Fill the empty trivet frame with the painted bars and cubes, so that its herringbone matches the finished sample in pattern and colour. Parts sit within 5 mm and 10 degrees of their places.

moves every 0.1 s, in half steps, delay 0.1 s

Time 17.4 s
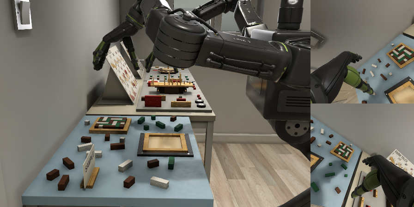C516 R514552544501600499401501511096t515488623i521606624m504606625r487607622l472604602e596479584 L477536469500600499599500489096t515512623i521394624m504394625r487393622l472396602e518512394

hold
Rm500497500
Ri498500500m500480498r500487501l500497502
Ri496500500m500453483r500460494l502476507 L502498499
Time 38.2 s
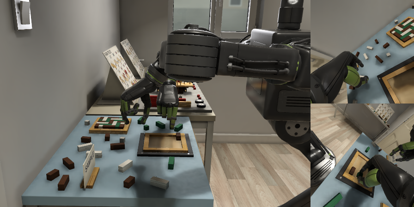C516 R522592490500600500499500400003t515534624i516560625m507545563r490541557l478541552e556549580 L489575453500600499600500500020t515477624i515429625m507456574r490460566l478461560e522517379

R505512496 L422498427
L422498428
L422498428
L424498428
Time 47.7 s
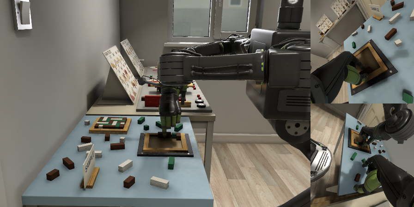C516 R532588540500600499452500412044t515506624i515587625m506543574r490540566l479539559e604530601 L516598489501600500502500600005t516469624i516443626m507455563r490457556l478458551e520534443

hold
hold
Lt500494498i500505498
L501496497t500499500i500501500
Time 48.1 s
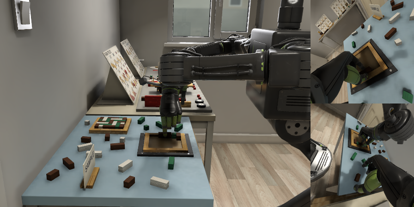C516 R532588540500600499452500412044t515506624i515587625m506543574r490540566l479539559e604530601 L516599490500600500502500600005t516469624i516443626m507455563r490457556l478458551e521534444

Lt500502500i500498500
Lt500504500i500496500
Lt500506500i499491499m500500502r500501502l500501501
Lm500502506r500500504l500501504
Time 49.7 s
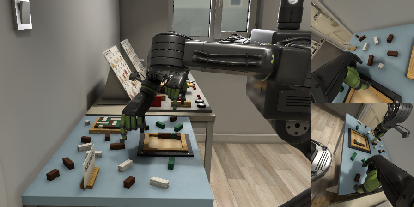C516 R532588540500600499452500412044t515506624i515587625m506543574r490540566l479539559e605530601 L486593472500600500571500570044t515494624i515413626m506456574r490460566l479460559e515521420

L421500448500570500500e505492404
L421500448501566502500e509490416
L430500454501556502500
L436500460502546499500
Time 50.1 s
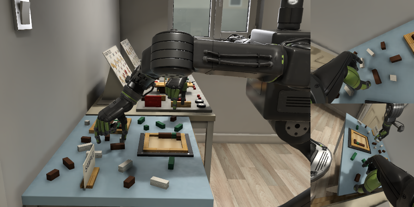C516 R532588540500600499452500412044t515506624i515587625m506543574r490540566l479539559e605531601 L469593461500600499596500528044t515494624i515413625m506456574r490460566l479461559e515520401

L447506466502534499500
L460510472501524502500
L479512484501512502500
L493514494
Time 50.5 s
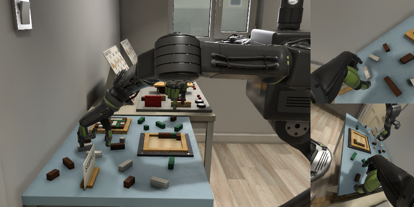C516 R532588540500600499452500412044t515506624i515587625m506543574r490540566l479539559e605531601 L459595455500600499600500504044t515494624i515413625m506456574r490460566l479461559e517521392

L501508497500500500500
L502502499
hold
hold
L501510497t500495500i500504500
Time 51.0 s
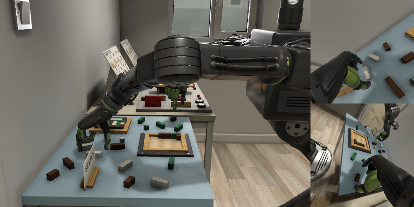C516 R532588540500600499452500412044t515506624i515587625m506543574r490540566l479539559e605531601 L458597455500600499600500504044t515494624i515413625m506456574r490460566l479461559e517522391

L503520497500502500500
L503520497i500504500
L501512497t500496500i500505500
Li500505500
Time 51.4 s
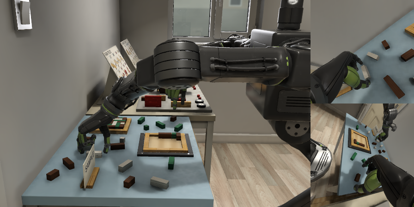C516 R532588540500600499452500412044t515506624i515587625m506543574r490540566l479539559e605531601 L458600455501600499600499503038t515489624i515417626m506456574r490460566l479461559e517524392

Lt500497500i500505500
Lt500496500i500505500
Li500505500
Lt500496500i500505500
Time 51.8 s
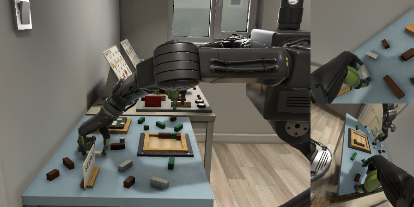C516 R532588540500600499452500412044t515506624i515587625m506543574r490540566l479539559e605531601 L458601455501600499600499503031t515486624i515423626m506456574r490460566l479461559e517524392

Lt500499500i500502500
Lt500494499i500506499m500500499r500500499l500500499
Lt501490499i501510498m500500497r500500497l501500497
L502494499t501488499i501511498
L507478502t501487498i502512498m500500497r500500497l501499497
L518458508i501512498m500500497r500500497l501499497
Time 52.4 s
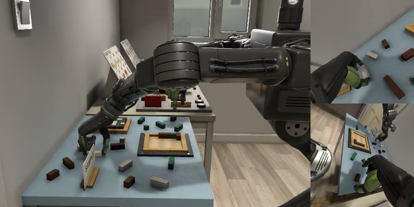C516 R532588540500600499452500412044t515506624i515587625m506543574r490540566l479539559e605531601 L458601455501600499600499503028t515484624i515426625m506456572r490460564l479461557e517524392

L547452523m500500497
L578458539500502500500m500500497r500500497l500500498
L595472550500504500500
L599484553m500500497r500499497l500500498
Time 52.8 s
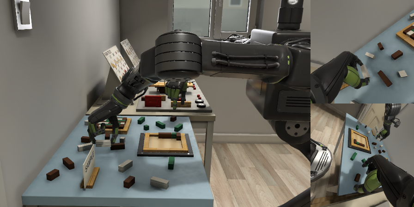C516 R532588540500600499452500412044t515506624i515587625m506543574r490540566l479539559e605531601 L465593458500600499600500503027t515483624i515426625m506456568r490460561l479460554e518519391

L599492553500504500500
L598498551m500500497r500499498l500499498
L598500551502504499500
L597500549m500499498r500499498l500499499
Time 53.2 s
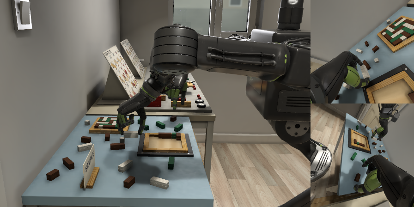C516 R532588540500600499452500412044t515506624i515587625m506543574r490540566l479539559e605531601 L489590471499600500600501500027t515483624i515426625m506456565r490459558l479460552e516517398

L589498544500502500500
L576498538499502498500
L563502532499502498500t500488498r499499499l500499500
L548506525
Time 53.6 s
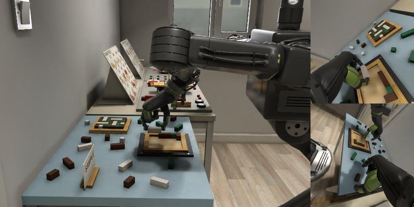C516 R532588540500600499452500412044t515506624i515587625m506543574r490540566l479539559e605531601 L508590481499600500600501498028t515483624i515426625m506455563r490458556l478459551e515518410

L528512513
L512514504
L504510499
hold
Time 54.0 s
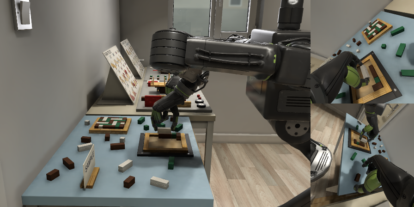C516 R532588540500600499452500412044t515506624i515587625m506543574r490540566l479539559e605531601 L514593485500600500600500498028t515483624i515426625m506455563r490457556l478458551e515520416

hold
hold
L501510497500502500500
L501522497
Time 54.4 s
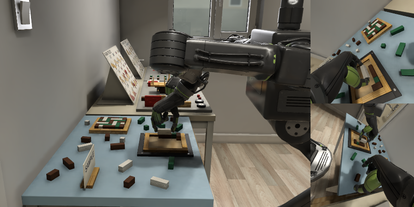C516 R532588540500600499452500412044t515506624i515587625m506543574r490540566l479539559e605531601 L515594485500600500600500498028t515483624i515426625m506455563r490457556l478458551e514520416

L499524498
L500518500
L501510502
L503506503
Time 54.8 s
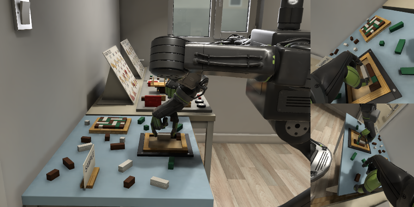C516 R532588540500600499452500412044t515506624i515587625m506543574r490540566l479539559e605531601 L514598485500600500600500497028t515483624i515426625m506455563r490457556l478458551e514523417

L503502501
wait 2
Lt500491499i501509499
L499496498t500497500i500503500
Lt500501500i500499500
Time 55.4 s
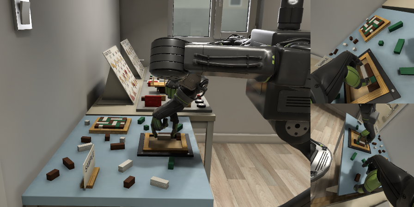C516 R532588540500600499452500412044t515506624i515587625m506543574r490540566l479539559e605531601 L514599486500600500600500497028t515483624i515425625m506455563r490457556l478458551e514524418

L499496498t500503500i500497500
L499492498501500491500t500505500i500495500
L497490499500498483500
L497490497501498478500t500502500i500497500m500501503r500501502l500501502
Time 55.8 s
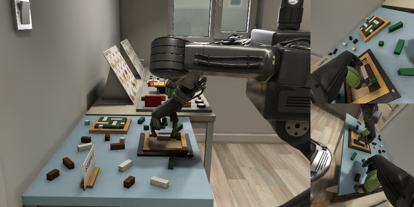C516 R532588540500600499452500412044t515506624i515587625m506543574r490540566l479539559e605531601 L514599486503600500600497497033t515486624i515422626m506455563r490457556l478458551e514523417

L501490497501500478500m500501507r500501504l501502503
L510494498500500487500m500502507r501503505l501502506
L521496499t500499500m500500506r500501506l500500504
L526498497m500500505r500500504l500500503
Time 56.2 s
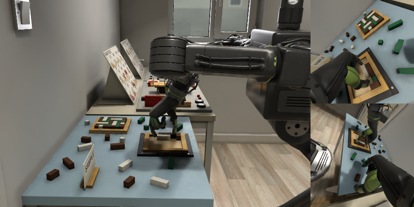C516 R532588540500600499452500412044t515506624i515587625m506543574r490540566l479539559e605531601 L515597486516599500599484498035t515489624i514419626m506457569r490459560l478460554e514523413

L524498495r500499503l500500502
L522498496r500500502
L516498498r500500502
L510498503l501500501
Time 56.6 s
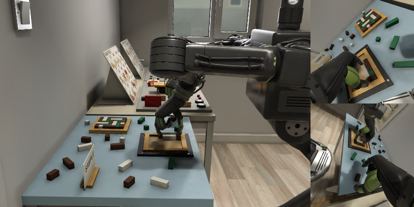C516 R532588540500600499452500412044t515506624i515587625m506543574r490540566l479539559e605531601 L520597485516599500599484498035t515488624i514419626m506457574r490459564l478460558e514523415

L505500509r500500501
L498500507i501500500
L494498500l500501501
hold
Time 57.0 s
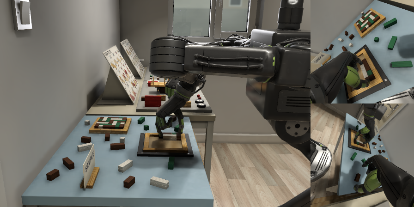C516 R532588540500600499452500412044t515506624i515587625m506543574r490540566l479539559e605531601 L521597487516599500599484498035t515488624i515418626m506457574r490459566l479460559e514523416

hold
hold
R501502478 L489484498t501497500i500503500
R499506456 L471470498t501492500i500507500m500500498r500500498l500499498
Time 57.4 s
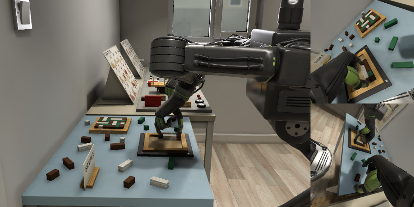C516 R532588540500600499452500412044t515506624i515587625m506543574r490540566l479539559e605531601 L520597487516599500599484498035t515488624i515418626m506457574r490460566l479461560e514523416

R498512430 L441474496501502502500t501497500i500502500m500499500r500501500l501500500
R496516414 L411488495500504506500t500501500m500500501r500500501
R496516414 L395498492500506506500l500500501
R498514424e441528485 L393498493501506508500m500500501
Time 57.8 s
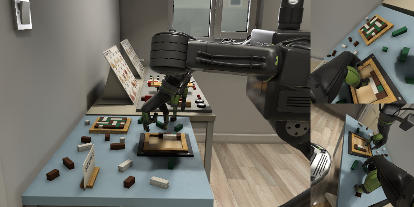C516 R531591527500600500452500412044t515506624i515587625m506543574r490540566l479539559e595536600 L508593486514599499599486496029t515484624i515422626m506456574r490460566l479461559e514520412

R500516442e455520487 L395498494501506508500
R500518460 L395496494502506510500
R501518478500500500500 L395498494502506510500
R502514493 L397498493502506510500
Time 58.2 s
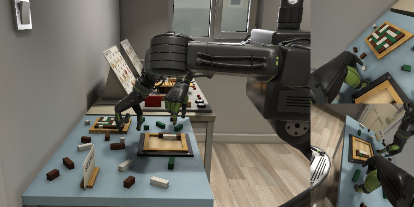C516 R530595514501600500453500412044t515506624i515587625m506543574r490540566l479539559e585541597 L481593485508600499599492491032t515486624i515421626m506456574r490460566l478461559e514521410

R502508499 L397498493501506508500
L400500494503506508500
L411502497503506508500
L423502494
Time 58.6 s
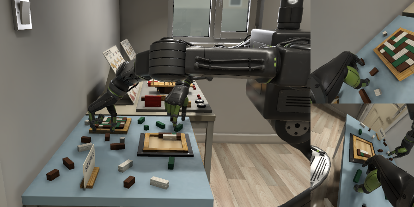C516 R530597514500600500452500412044t515506624i515587625m506543574r490540566l479539559e584543597 L461593484504600499599496487032t515486624i515421626m506456575r490460566l478461559e514524413

L439504497502502506500
L454508498
L476512498
L491514499
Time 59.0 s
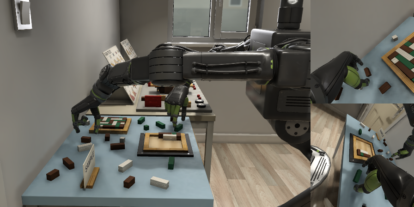C516 R530597514500600500453500412044t515506624i515587625m506543574r490540566l479539559e584543597 L447595484501600500599499485032t515486624i515421626m506456575r490460566l478461559e514529418

L500508500
hold
hold
R501508497t500506500i500495500 L501498497
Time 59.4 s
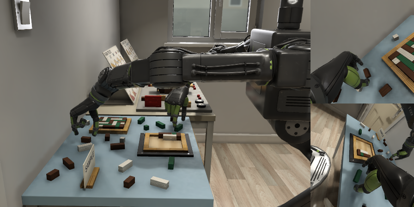C516 R530597514500600500453500412044t515506624i515587625m506543574r490540566l479539559e584543597 L445597484500600500599500485032t515486624i515421626m506456575r490460566l478461559e514530419

R500518496500502500500
R501520497
R501512497t500504500i500495500 L504498499500502500500
R501504497i500495500
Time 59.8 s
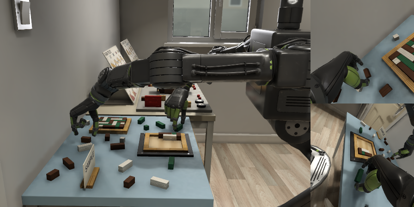C516 R530601513501600499452500412036t515512624i515583625m506543574r490540566l479539559e584544596 L445597484500600500599500485032t515486624i515421626m506456575r490460566l478461559e514530419

R501500497t500503500i500495500
Rt500503500i500495500
Rt500504500i500495500
Rt500504500i500495500
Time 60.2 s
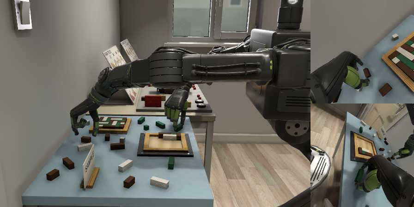C516 R530601513501600499452500412030t515515624i515577626m506543574r490540566l479539559e584544596 L445597484500600500599500484032t515486624i515421626m506456575r490460566l478461559e514530419

Rt500501500i500498500
Rt501506499i501494499m500500499r500500499l500501499
Rt501510499i501489498m500500497r500500497l500500497
R501494497t501512498i501488498l501500497
R501480497t501513498i501488498m500500497r500500497l501500497
R500464489502506499500i501488498m500500497r500500497l501501497
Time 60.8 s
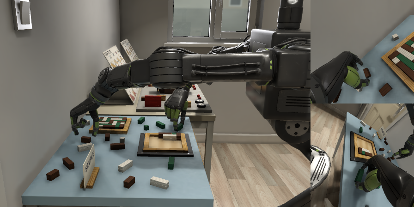C516 R530601513501600499452500412028t515516624i515574625m506543571r490540563l479539557e584544596 L445597484500600500599500484032t515486624i515421626m506456575r490460566l478461559e514530419

R496456465502528499500m500500497
R489456442503552501500m500500497r500500497l500500498 L501498497
R486470433501564502500m500500497r500500497l500500498
R483484432501568502500
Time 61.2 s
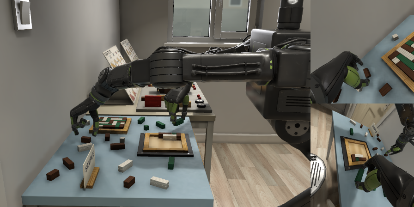C516 R529592505501600501431501428027t515517624i515574625m506543568r490540560l479540554e578546594 L445597484500600500599500484032t515486624i515421626m506456575r490460566l478461559e514530419

R484492433500570500500m500500497r500501498l500501498
R486496433500570500500
R488498432500566500500
R489500436501558502500m500501498r499501499l500501499
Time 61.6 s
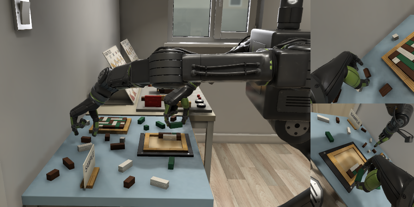C516 R525591491501600500404501471027t515517624i515574625m506543564r491541558l479540552e557558577 L445597484501600500599499484032t515486624i515421626m506456575r490460566l478461559e514530419

R491504446503544501500
R494508460502530499500e463514428
R496512478500516500500r500501499e483504466
R498512494e497502492
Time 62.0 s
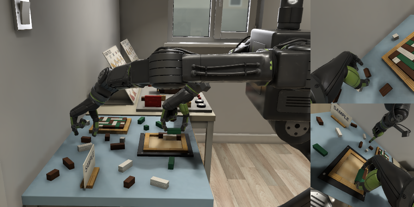C516 R523592481501600500400501500028t515517624i515574625m506544563r490542557l478541551e544565556 L445597484500600500599500484032t515486624i515421626m506456575r490460566l478461559e514530419

R503510501
hold
R502498499
hold
R502500499
R503508497 L502504499
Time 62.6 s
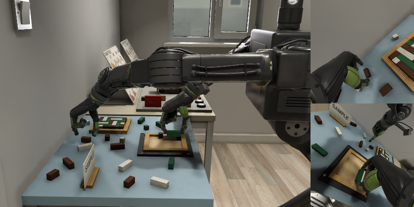C516 R523594480500600500400500500028t515517624i515574625m506544563r490542556l478541551e544565555 L445597484500600500599500484032t515486624i515421626m506456575r490460566l478461559e514530419

R503518497 L504510499
R503520497 L504514499
R504516500 L502514499
R507508506 L502510499
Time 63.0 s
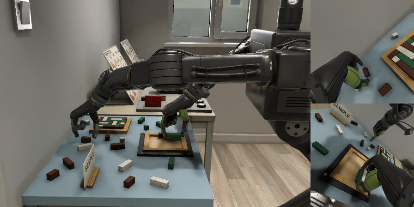C516 R523597480500600500400500500028t515517624i515574625m506544563r490542556l478541551e545567555 L445599483500600500599500484032t515486624i515421626m506456575r490460566l478461559e514532419

R508504510t500512498m500501500 L502504499
R507500508
hold
hold
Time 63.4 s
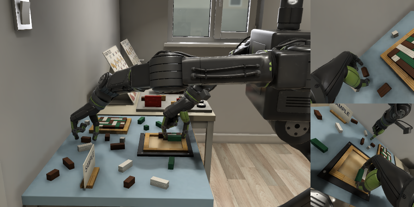C516 R524599482500600500400500500028t515517624i515575625m506545563r490542556l478541551e547567557 L445601484500600500599500484032t515486624i515421626m506456575r490460566l478461559e515533420

R502498499t499508499i501490498 Lt500495500i500505500
Rt500503500i501497500
Rt500499500i500501500 Lt500495500i500505500
Rt500497500i500503500 Lt500496500i500505500
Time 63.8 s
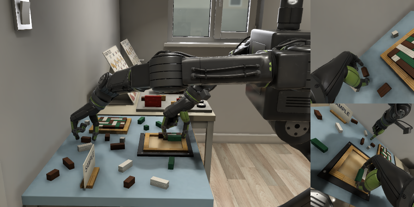C516 R524599482500600500400500500029t515517624i515575625m506545563r490542556l478541551e547567557 L445601484500600500599500484027t515483624i515424626m506456575r490460566l478461559e515533420

Rt500495500i500505500 Lt500496500i500505500
Rt500494500i500506500m500499505r500500503l500500503 Lt500496500i500505500
Rt500497500m500498507r500499504l500499503 Lt500496500i500506500
Ri500502500m500498507r500498507l501498506 Lt500496500i500506500
